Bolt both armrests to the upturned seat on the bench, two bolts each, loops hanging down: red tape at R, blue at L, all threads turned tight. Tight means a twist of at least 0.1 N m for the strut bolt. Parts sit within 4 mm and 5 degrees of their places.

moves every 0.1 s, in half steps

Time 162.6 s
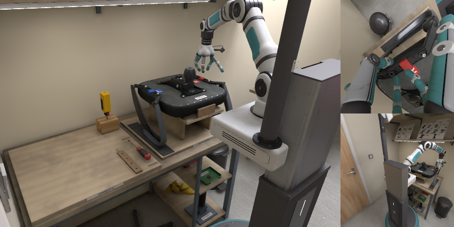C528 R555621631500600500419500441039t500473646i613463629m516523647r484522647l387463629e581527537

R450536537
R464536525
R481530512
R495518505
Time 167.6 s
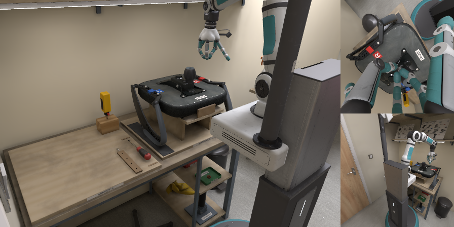C528 R549591586500600501419501442012t500486644i611464631m508511644r492511644l388464630e588502498

R403496403t500508495i497501503m494493496r505493496l504501503
R400496408t500497502i504499496m502503503r498503503l499499499
R398500412i503499497r496505503
R396504411m504507504
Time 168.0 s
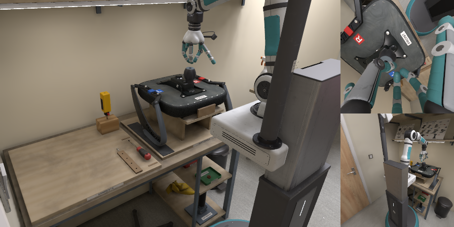C528 R527591567501600501419501442016t500484646i612464630m509512646r491512646l388463630e587500489

R396508411l499500499
R398510412
R397514414
R397516414
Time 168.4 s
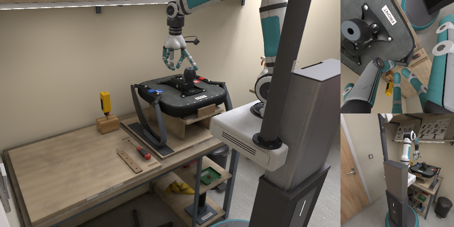C528 R507593550501600501419501442020t500482647i613463629m511515647r489514646l388463629e581501487

R398520412
R398522412
R399530414
R400538418
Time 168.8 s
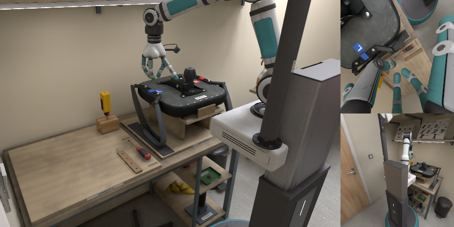C528 R482599530501600500419501442020t500482647i613463629m511515647r489514646l387463629e570504488

R402552429
R404568440
R409586455
R417600469
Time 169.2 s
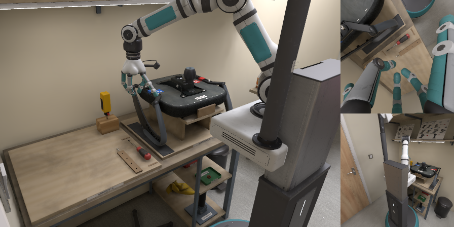C528 R461615518501600500419501442020t500482647i613463629m511515647r489514646l387463629e553512489

R427610485
R437618497
R445622509
R450626514
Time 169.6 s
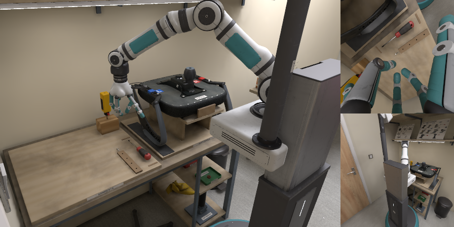C528 R447641518501600500419501442020t500482647i613463629m511515647r489514646l387463629e535527492

R454628515
R460628516
R469614514
R478598510
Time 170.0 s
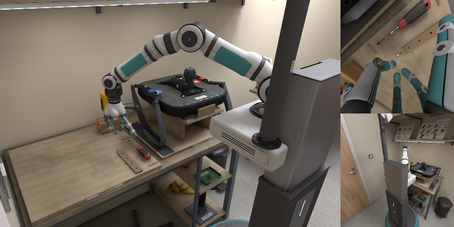C528 R439664521501600500419501442020t500482647i613463629m511515647r489514646l387463629e522547496

R487576505
R493556505
R497536504
R500524502
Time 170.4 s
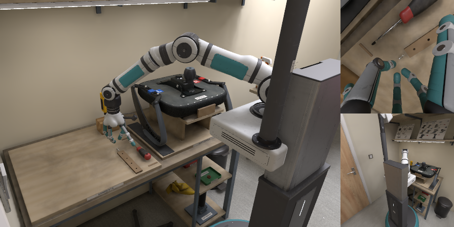C528 R436678522500600500419500442020t500482647i613463629m511515647r489514646l387463629e518558497

R502510500
hold
hold
R504498499
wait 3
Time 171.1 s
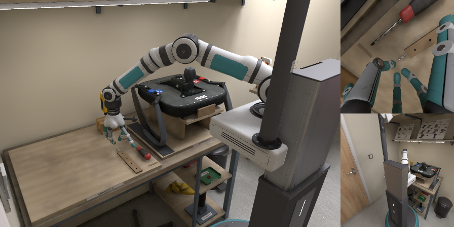C528 R437679522500600500419500442020t500482647i613463629m511515647r489514646l387463629e518559498

hold
hold
hold
R504496501
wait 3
R503508496500498502500
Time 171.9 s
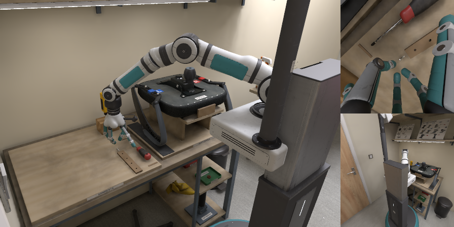C528 R437679522500600500419500442020t500482647i613463629m511515647r489514646l387463629e518559498

R506520493500494502500
R508532491500492500500
R508536491500494500500
R506532493500496500500
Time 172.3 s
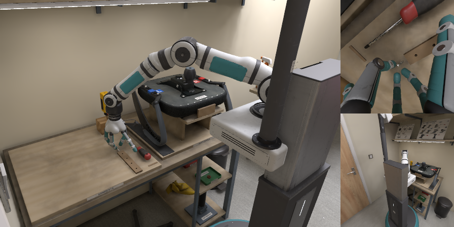C528 R437686520500600500422500438020t500482647i613463629m511515647r489514646l387463629e517562497

R503522496
R502514498
R502506500
hold
hold
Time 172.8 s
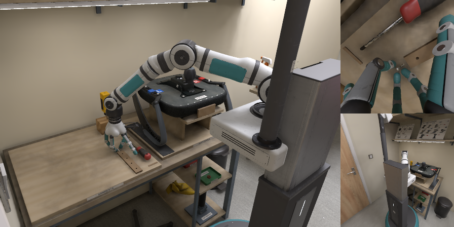C528 R438690520500600500422500437020t500482647i613463629m511515647r489514646l387463629e516565497

Rt500504500m498497500r502498500
Rt500505500m497496500r503497500
Rt500506500m497495500
R504502499t500504500m496495499r503496500
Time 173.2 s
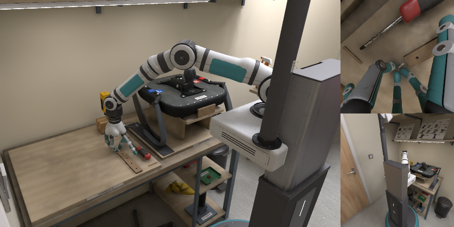C528 R437689520500600500422499437012t500487647i613463629m509512647r491512646l387463629e516565497

Rt500502499m497497498r501499499
Rt500506497i496501504m496495497r503496498l504501504
Rt500506497i494502505m496495497r503496498l506502505
Ri494502505l506502505
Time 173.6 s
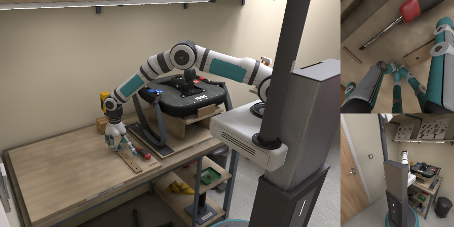C528 R437690520500600500422499437006t500491646i609465633m507510646r493510646l391465633e516565497

Ri494502505l506502505
R504500501t500503498i494502505l506502505
Ri494502505l506502505
R506500499500502500500i494502504l506502504
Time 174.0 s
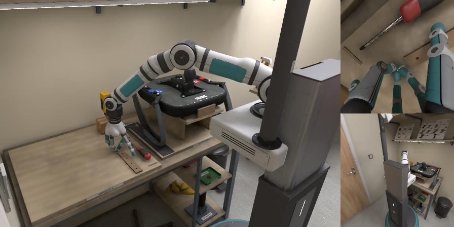C528 R437690520500600500422499437006t500491645i602467638m507510646r493509646l398467638e516565497

R509498494500508500500
R510498490500510500500r503497498l503501502
R511498488i497501502l504501502
R510498492i496501502l504502503
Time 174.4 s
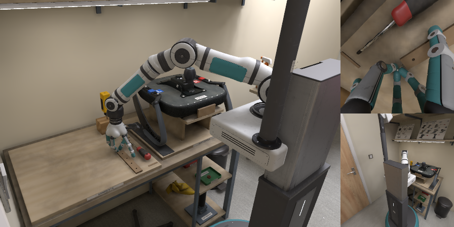C528 R439690518500600500419499441006t500490645i598468641m507509646r493509646l403468641e516563497

hold
R504496499l503501501
R505494497i498501501r504498497l501500500
R505492497
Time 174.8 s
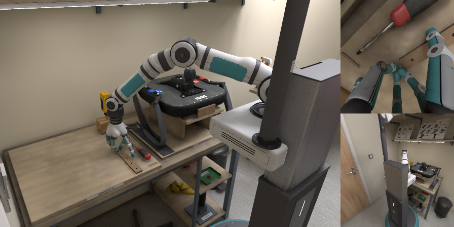C528 R439689518500600500419499441004t500491645i595469642m505507645r493509646l406470643e516562496

R504492499t500502499m499499499
R502492498t500501500m499499499r502498499
R502492498t500502500r501498500
R503492496t500502499l501500500
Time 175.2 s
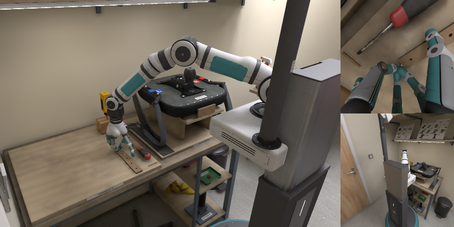C528 R440688517500600500419500441002t500493645i594469643m506506645r494508645l405469642e517561496

R505490497
Rt500496502i518494487m500503502r500501501l484495489
R504494499
Ri515495489l484495489
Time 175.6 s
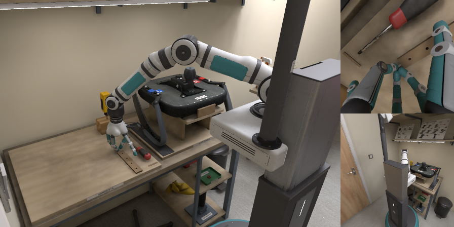C528 R440687517500600500419499441005t500491646i606466635m507508646r493509647l395466636e517560496

Ri507498494l492498493
R502496500t500497500m501502500r500502500
R499488504496500497500t500493500m503505500r498505500l498499498
R496482509495500495500t500493500m504506500r497505500l498499498
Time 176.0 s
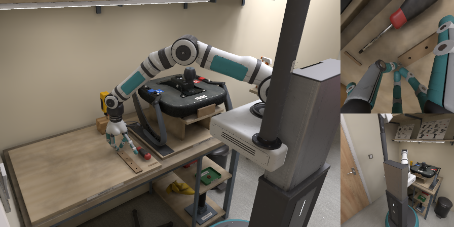C528 R440686517501600498419500441012t500485646i612464629m508511646r492511647l389464631e517560496

R493482513491500494500l497499497
R493484513489500494500l499500499
R496488509491500494500
R497492505495500495500
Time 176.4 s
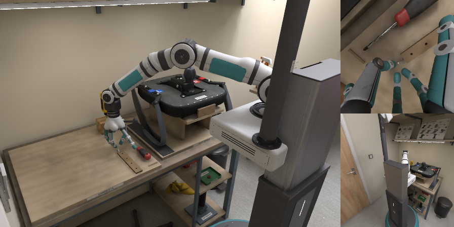C528 R438683520506599491419500441020t500482646i612464629m511515647r490514647l387464629e516564499

hold
hold
hold
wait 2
R505504497
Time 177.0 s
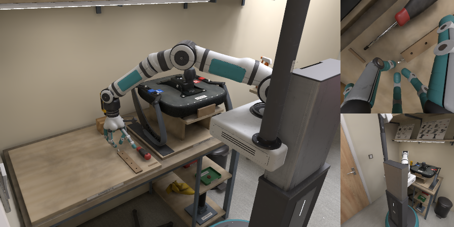C528 R438683520506599491419500441020t500482646i612464629m511515647r490514647l387464629e516565499

R507512495
R508518491500502500500
R508520491
R505518495
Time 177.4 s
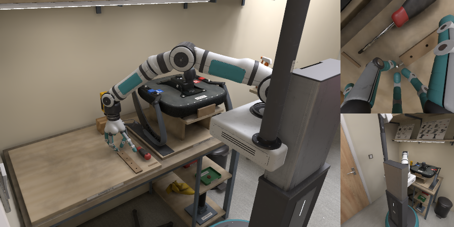C528 R439688518507599491419500442020t500482646i613464629m511515647r489514647l387464629e516567499

R505514497
R504508499
R502504498
hold
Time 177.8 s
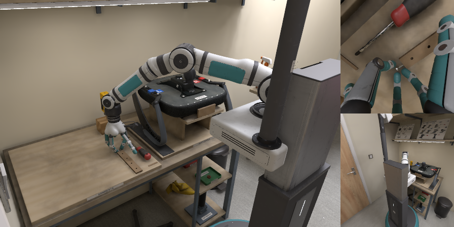C528 R439689518506599491419500442020t500482646i613464629m511515647r490514646l387464629e515568499

hold
R504500501
Rr499502501
Rt500501500m499498500r500500501
Rt500505500m497496500r502497501
hold
Rt500505500m496496500r503496500
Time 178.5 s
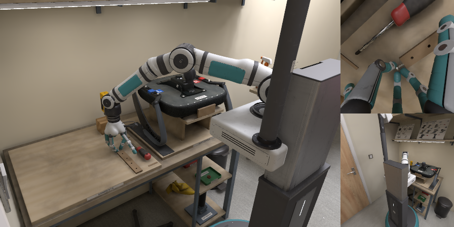C528 R438689518506599491419500442013t500486647i612464629m509512647r491512647l387464629e515568499

Rt500502499m498498499r501497499
Rt500504498i496501503m497496498r503495498l504501503
Rt500504498i495502505r503496498l506502505
Ri494502505m498497498l506502505
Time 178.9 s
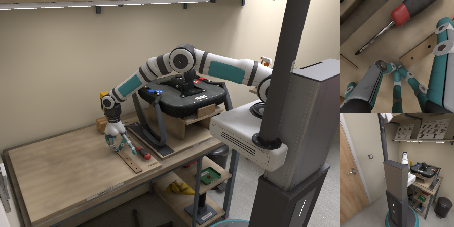C528 R439689518506599491419500442006t500489645i609465632m507509646r493509646l391465633e515569499

Ri494502505l506502505
Ri494502505l506502505
Ri494502505r502497498l506502505
Ri494502504l506502504
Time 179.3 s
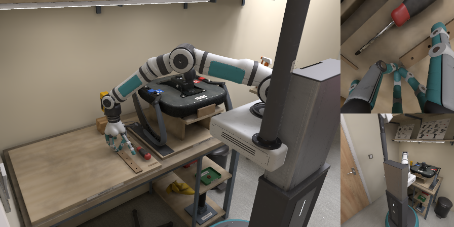C528 R439689518506599491419500442006t500490645i604467637m506509645r493509646l397467637e515569499

R504496499i496501502l503501502
R502492498
R502488500i498500501l503501502
R502484500m499499500r501499499
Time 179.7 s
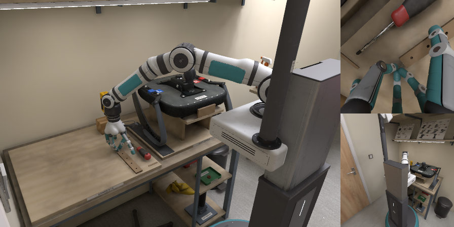C528 R439688518506599491419500442003t500491645i599468639m506508645r494508645l400468639e515568499

R502480500t500499500i500500501l501500500
R502478500t500499500i502500499l499499499
R502480500t500498502i514496489m500502501r500501501l486495489
Rt500500501i512496490m499500500r501500500l487496490
